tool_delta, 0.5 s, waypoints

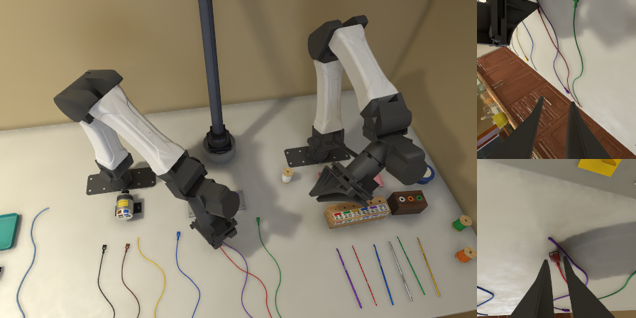R -57 822 309, 29 88 -37, 79 0 62, 15. L 188 681 362, -64 60 -48, 72 68 -12, 26. Camera 840, 0 83 56, 100 -1 0

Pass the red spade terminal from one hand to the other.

R503499503 L500500500500500500500
